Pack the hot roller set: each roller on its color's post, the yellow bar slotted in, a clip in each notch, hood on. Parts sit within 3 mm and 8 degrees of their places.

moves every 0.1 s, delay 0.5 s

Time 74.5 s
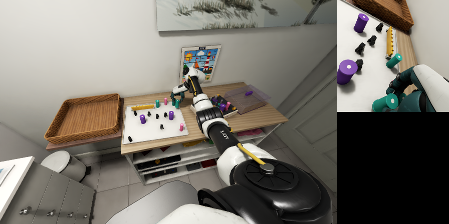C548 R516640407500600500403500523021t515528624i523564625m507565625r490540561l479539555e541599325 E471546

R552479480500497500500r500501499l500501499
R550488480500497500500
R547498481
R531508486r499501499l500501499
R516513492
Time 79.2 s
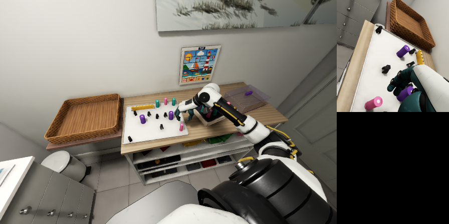C548 R518639360500600500401500515036t515521624i524572625m507573625r490540566l478539559e588604296 E471546

hold
R499504500t500502500i500499500m500499500l501500500
R499510500t501507499i499497500m499496499r500500498l501500499
R498519500t500502500i500499500m500499500r500500499l501500500
R498524499t500499500r500500501
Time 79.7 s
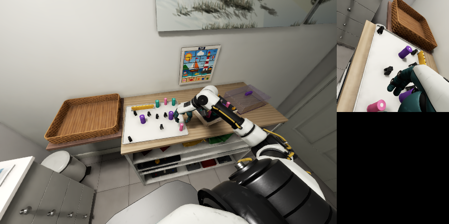C548 R517640360500600500401500515036t515521624i524572625m507573625r490540566l478539559e588605295 E471546

R498522499r500500501l500500501
R499515499
R499506500
hold
hold
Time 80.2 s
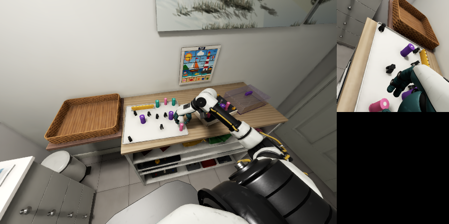C548 R517648360500600500401500515032t515524624i524571625m507571625r490540566l479539559e584610293 E471546

hold
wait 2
R499499500
hold
R499499500
hold
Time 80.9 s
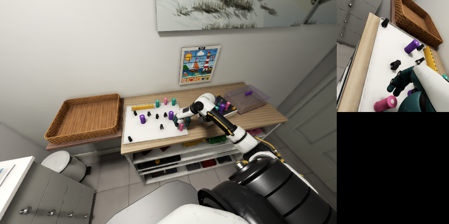C548 R517651360500600500401500515034t515522624i524571625m507571625r490540566l479539560e582613292 E471546

hold
Rt500504500i500496500m500495500
hold
Ri500496500m500495500
Rt500503500i500496500m500495500
Rt500503500i500496500m500495500
Ri500496500m500495500
Rt500503500i500496500m500495500
Rt500503500i500496500m500495500
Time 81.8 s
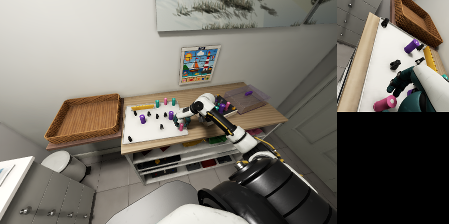C548 R517651360500600500401500515027t515526624i524568625m507567625r490540566l479539560e582613292 E471546

Rt500504500i500496500m500497500
Rt500499500i500495500m500501500
Rt500504499i500499500m499498499
Rt500509498i499497499m499495498r500500498l500500498
Rt501512497i499497498m499494498r500500497l501500497
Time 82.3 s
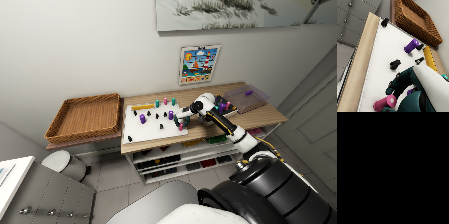C548 R517651360500600500401500515018t515529624i524562625m507560625r490540566l479539560e582613292 E471546

Rt501509498m500496499
R499495500t501510497m500495498r500500497l501501497
R499488500i499496499r500500497
R503477504500501500500t500509498l500500498
R510467511500504500500r500500497l500500498
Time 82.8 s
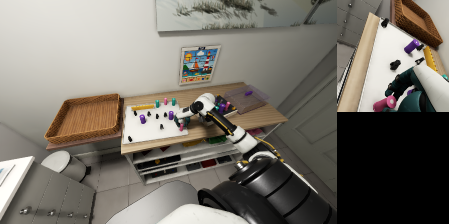C548 R517651360500600500401500515015t515529624i524560626m506559625r490540565l479539559e582613292 E471546

R519463521500509500500
R527464530500514500500r500501497l500501498
R531470535500517500500
R533475537500517500500
R534479538500517500500r500501498l500501498
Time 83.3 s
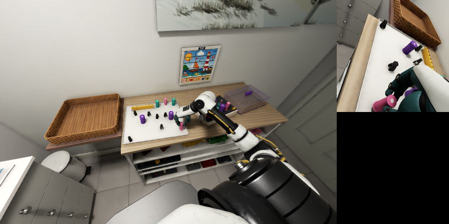C548 R518645361500600500401500516014t516530624i524561625m506559625r490540561l479540555e586608295 E471546

R535480539500518500500
R535481539500518500500
R534481539500517500500t499510497i499494498r499501499
R535482539501517499500t499512496m500494497r499502499
R535483539501517499500t500513496i499493498m500493497
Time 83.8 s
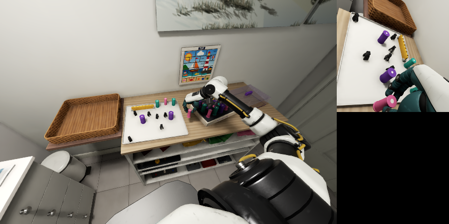C548 R532631377500600500408500540014t516530624i524561625m506559625r490541558l479541552e592592301 E471546

R534491538501515499500
R531503535500511500500
R524513527500506499500
R512517514
R504514504
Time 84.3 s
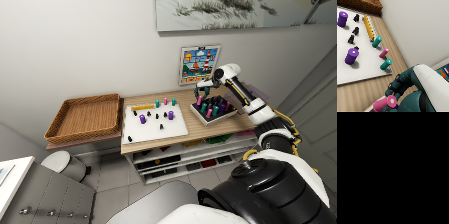C548 R550622397500600500424500565014t515530624i524561625m506559625r490543556l478542551e585592308 E471546

R500507498501500499500t500511497i499495498m500494497
R500500497t500508498i499496499m500495498
hold
hold
hold
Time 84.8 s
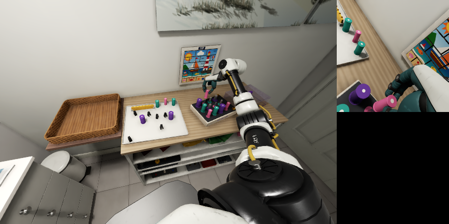C548 R562626410500600499434500575014t515531624i524560625m506558625r490543556l478542551e574594316 E471546

hold
hold
hold
hold
R500500498501500501500
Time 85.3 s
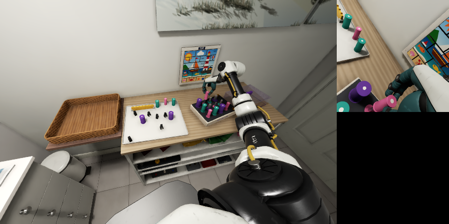C548 R562627410500600500434500575014t515530624i524561626m507559625r490543556l478542551e575594316 E471546

R500502498502500501500
R500505498
R499507498
R499512498
R499516499
R499519498
R500518498
R500515498
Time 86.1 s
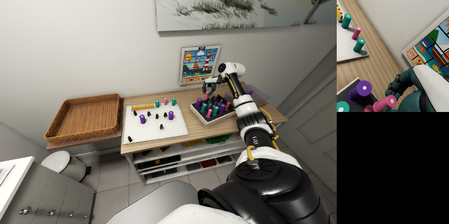C548 R562629410499600502434498575014t515530624i524561626m507559625r490543556l478542551e576595314 E471546

R499510498
hold
hold
Rt500507498m499496498
Rt500502500i500499500m500499500
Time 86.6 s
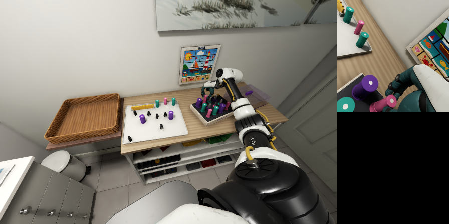C548 R562638410499600501434498575014t515530624i524561626m507559625r490543556l478542551e574598314 E471546

R500498498t500499500i500501500m500501500
R500496499t500497500i500503500m501503500
R500491499t500495500i500505500m500505500
R498483499t500492500i500509500m500511500r500498504l500499504
R491469498501501500500t500496500i500507500m500509500r500499504l500499503
R480460498500502500500t500499500i500504500m500505500r500498507l501498506
R464466499500503500500l500500503
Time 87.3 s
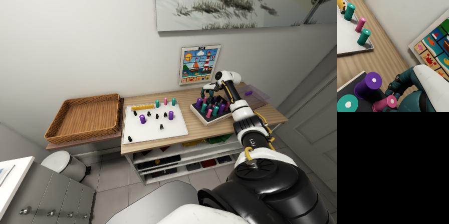C548 R562640411499600502434498575017t515529624i524561626m506560626r490543556l478542551e574598314 E471546

R450480500500504500500r500500504l500500503
R442495501500505500500t500501500r500500502l500500502
R441502501499506500500r500500502
R442507501499506500500
R442508501500505500500r500500502l501500501
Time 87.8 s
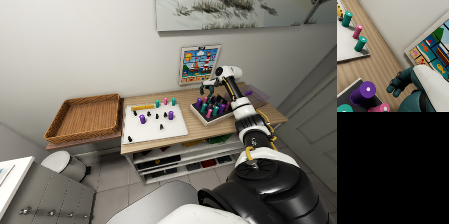C548 R555627411499600502436498577031t515523624i524570626m507570625r490541562l478540556e573597315 E471546

R442508501500505500500r500499501
R442508500500505499500
R441508500500506499500l500499501
R442508501500506500500
R442508501500505500500
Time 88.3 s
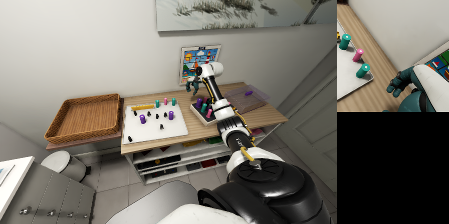C548 R527628412499600501443499582031t515524624i524570626m507569625r490541565l478540558e552607318 E471546

R443509501500505500500
R444510500500505500500
R449511500500504500500
R462510500
R477508499
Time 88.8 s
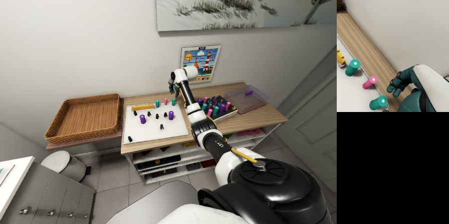C548 R502633413500600500450500587030t515524624i524570626m507569625r490540566l478539559e526610318 E471546

R490504499
hold
hold
hold
hold
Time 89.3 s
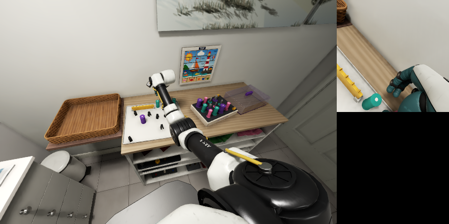C548 R479639414500600499456500590030t515524624i524570626m507569625r490540566l478539560e510606317 E471546

R500504498t500495500i500504500m500505500
R500510499
R500519499t500496500
R499523499
R499522498
R499515498
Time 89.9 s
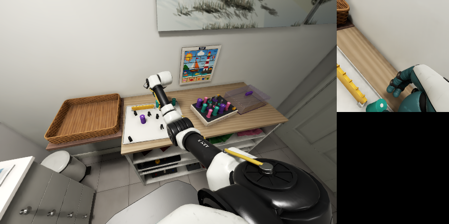C548 R477640414500600500456500590031t515524624i524570626m507570625r490540566l478539560e509606317 E471546

R500506498
R500501498
hold
hold
hold
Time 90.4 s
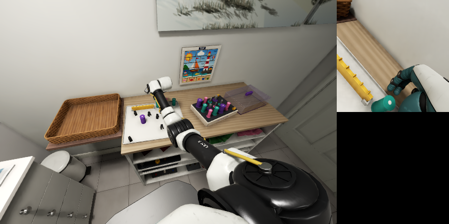C548 R477650414500600500456500590039t515520624i524574626m507574625r490540566l478539560e509607316 E471546

Rt500506500i500494500m500495500
hold
Ri500494500m500495500
Rt500504500i500494500m500494500
Rt500504500i500494500m500494500
Rt500504500i500494500m500494500
Rt500499500i500493500m500494500
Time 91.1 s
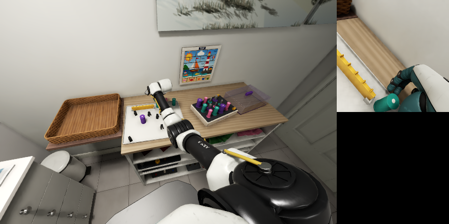C548 R477651414500600500456500590034t515522624i524571626m507572626r490540566l478539560e509608316 E471546

Rt500504499i499497499m500498499
Rt501510497i499496498m499497498r500501498l501501498
Rt502518495i499496497m499496497r500500497
R500497499t502516496i499495498l501501497
R500490499i499493498m500493497r500500497
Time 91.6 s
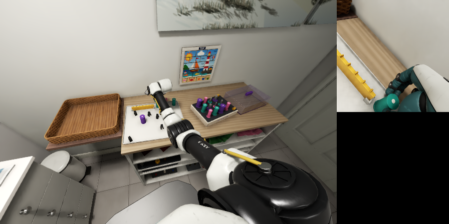C548 R477651414500600500456500590022t515527625i524563626m507565626r490540566l478539560e509608316 E471546

R501480499t501513497r500500497l501500498
R508465499500501500500i499492498l500500498
R518456498r500500497l500500498
R533457499500502500500
R545465499500503500500t501514496r500501497l500501498
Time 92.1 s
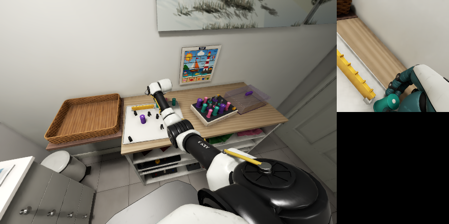C548 R477651414500600500456500590020t515529624i524563625m506564625r490540563l479540557e509607316 E471546

R555476500500503500500
R557483500500503500500
R559488500500503500500r500501498l500501498
R558488500500504500500
R558489500
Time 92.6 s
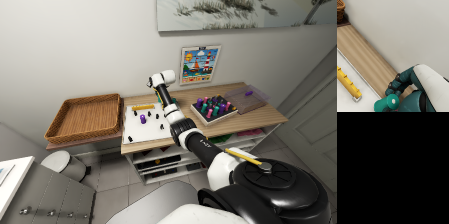C548 R486634414500600500457500590020t515528624i524562625m506564625r490540559l479540554e517608318 E471546

R559489500500503500500t502514496m500493498r499501499
R560489500500503499500
R558489499500504500500
R559488500500504500500
R558489500500503500500
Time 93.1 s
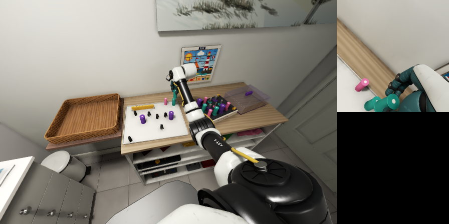C548 R514627414500600500463499593020t515528624i524562625m506564625r490541556l478542551e538608319 E471546

R559490500500503500500
R558493499500503500500
R557499499500503500500
R552506500
R536512499
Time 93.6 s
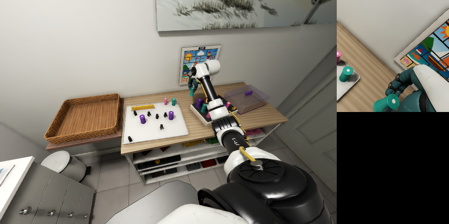C548 R543623415500600500468500595020t515528624i524562625m507564625r489542556l478542551e561602318 E471546

R519514499
R505509498
R500503498500501499500
hold
hold
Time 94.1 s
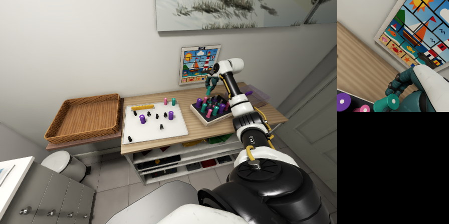C548 R571623416499600500472500596020t515528624i524562625m507564625r489542556l478542551e575594315 E471546

hold
R499500499501500500500
R498502499502500499500
R498505498
R499507498
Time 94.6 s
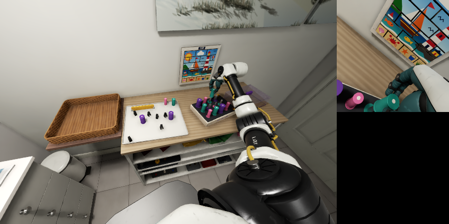C548 R573627416500600500472500596020t515528624i524562625m507564625r489542556l478542551e575595315 E471546

R500512498
R500517498
R499519498
R499519498
R499515498
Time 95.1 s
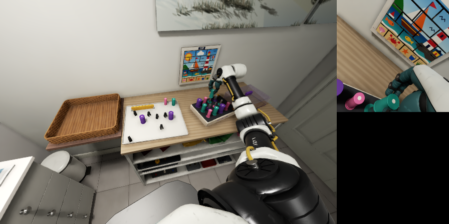C548 R573629416501600501472499596020t515528624i524562625m507564625r489542556l478542551e575596314 E471546

R499511498
hold
hold
hold
hold
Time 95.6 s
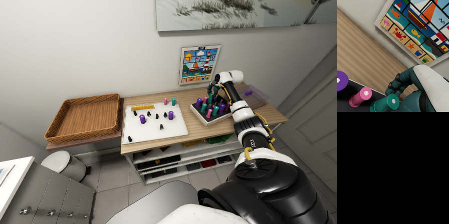C548 R573639416501600501472499596020t515528624i524562625m507564625r489542556l478542551e574599313 E471546

Rt501507499i499496499m500496499
Rt500500501i500500501m500499500
R500498498t500498500i500502500m500502500
R500497498t500496500i500504500m500504500
R500490498t500493499i500510499m500509499r500499502l500499501
R497481499t500493500r501497503l500500503
R487467500t500497500m500504500r500499506l500499504
R474461500i500502500r500499504l501497504
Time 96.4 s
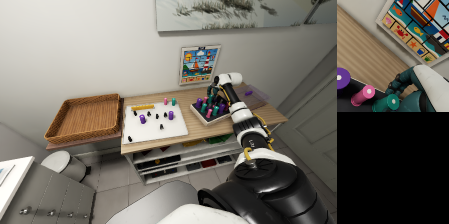C548 R573640416501600501472499596022t515527625i524563626m507565626r489542556l478542551e574600313 E471546

R457469501r500500503l501498505
R444485501r500500502
R437500502499500501500r500500502
R438505502r500500502l500500502
R438508502r500500502
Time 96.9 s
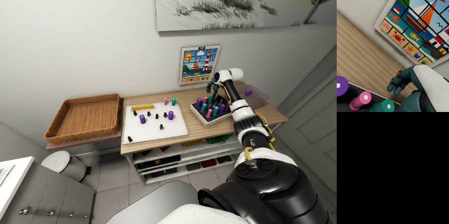C548 R569630416501600501472499596037t515520624i524573625m507573625r490540561l478540555e573598314 E471546

R439508502r500500502
R438508502r500500502
R439508502l501500500
R439508502
R438509502500500500500
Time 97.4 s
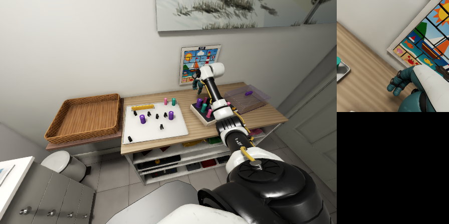C548 R540629418500600501473499596037t515521624i524573625m507572625r490540564l478539559e554606318 E471546

R440510502
R444511501
R458510500500500500500
R473509500
R488505500
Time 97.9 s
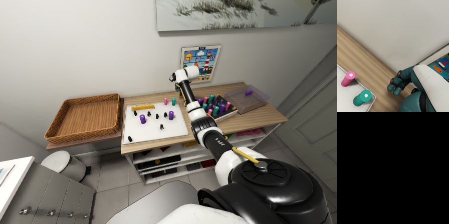C548 R510634419500600500473500596037t515521624i524573625m507572625r490540566l479539560e529607320 E471546

hold
hold
hold
hold
R500503498
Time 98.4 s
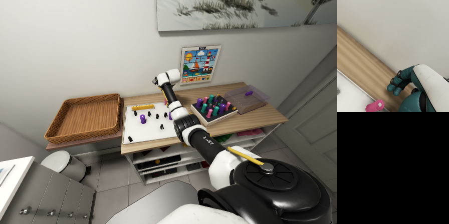C548 R492640420500600500473500596037t515521624i524573625m507572625r490540566l479539560e515604320 E471546

R500509497
R500519497
R500524497
R500521498
R499513498
R499505499
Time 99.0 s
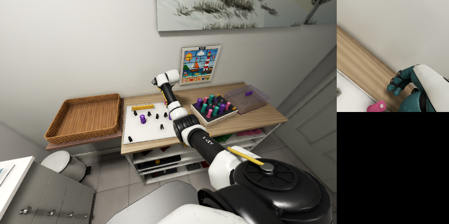C548 R492642420500600500473500596037t515521624i524573625m507572625r490540566l479539560e515605320 E471546

hold
R500498499
hold
R500498498
hold
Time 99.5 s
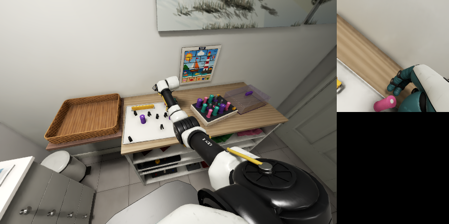C548 R492650420500600500473500596037t515521624i524573625m507572625r490540566l479539560e515606319 E471546

hold
Rt500505500i500495500m499495500
hold
Rt500505500i500495500m500495500
Rt500504500i500495500m500495500
Rt500504500i500495500m500495500
Rt500504500i500495500m500495500
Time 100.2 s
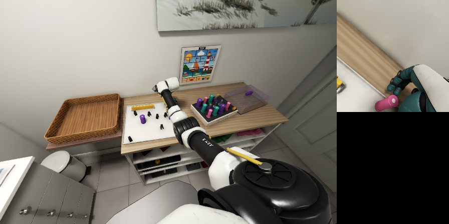C548 R492651420500600500473500596035t515522624i524572625m507572625r490540566l479539560e515606319 E471546

Rt500504500i500495500m500494500
Rt500504500i500495500m500495500
Rt500499500i500495500m500499500
Ri499495500
Rt500503499i499499500m500497499
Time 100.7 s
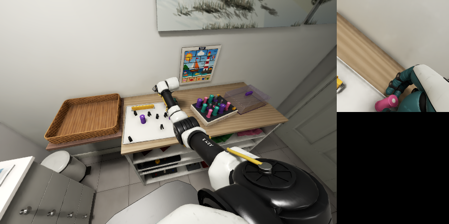C548 R492651420500600500473500596019t515529624i524563625m506563626r490540566l479539560e515606319 E471546

Rt501511498i499498499m500495498r500501499l500500499
Rt501515496i499497498m500493497r500500497l500500497
Rt501513497i499496498l501500497
R500494499i499495498r500500497
R500486499r500500497l501501497
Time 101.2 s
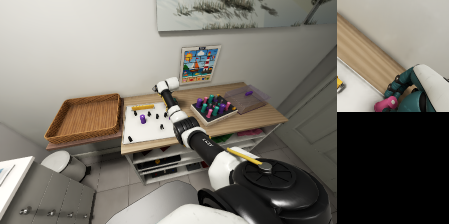C548 R492651420500600500473500596017t515528625i524558626m506561626r490540566l479539560e515606319 E471546

R503473498500501500500
R509460496500503500500t500512497r500500497
R520453494500506500500r500500497l500500498
R533455492500509500500m499493497l500500498
R544465490500512500500t501514496i499494498m499492497r500501497l500500498
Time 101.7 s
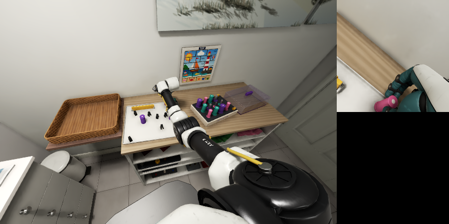C548 R492649420500600500473500596014t515530624i524559625m507560626r490540562l479539556e515606319 E471546

R550475489500513500500t501515496i499493498l500501498
R554481489500514500500
R556485488499514500500r499501499
R556487488499513500500l500501499
R556488488500513500500
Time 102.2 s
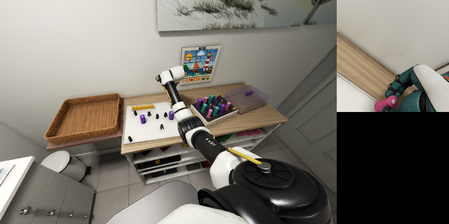C548 R504630418500600500484500599014t515531625i524559625m506560626r490540558l479540553e523608319 E471546

R555488488500513500500t500515496r500502499
R555487488500513499500
R556487488500513499500
R556488488500513500500
R557489487499514500500
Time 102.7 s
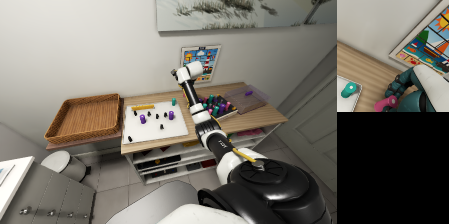C548 R531624413499600500507500600013t515531625i524559625m506560626r490541556l478542551e543611317 E471546

R556492487499513500500
R553500488500511500500
R547512489500507500500
R536520492500504500500
R519521495
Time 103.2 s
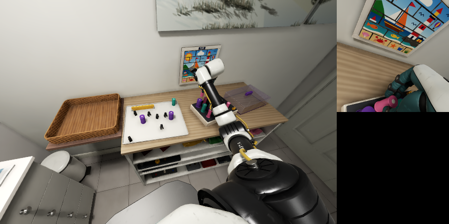C548 R559619407500600500530500596013t515531625i524559625m506560626r490543556l478542551e567606313 E471546

R506515498
hold
R499501499
hold
hold
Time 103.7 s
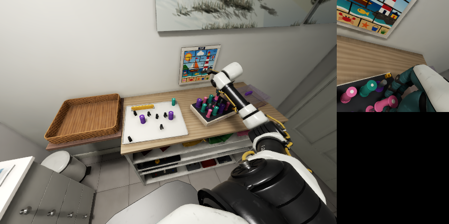C548 R579625404499600500541500591013t515531625i524559625m506560626r490543556l478542551e586597304 E471546

hold
hold
R499498500500500499500
R499499501500500498500t499515495i499494498m500491496
R499500501
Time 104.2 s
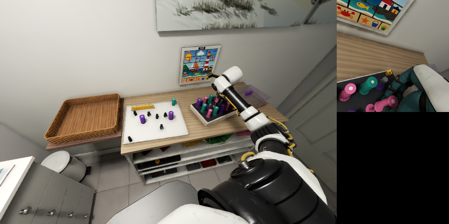C548 R579627403499600500540500591013t515531625i524559625m506560626r490543556l478542551e587598303 E471546

R499501500
R499504499
R500508498t499510497i499496499m500493497
R500513498
R500516499
R499518499t500511497
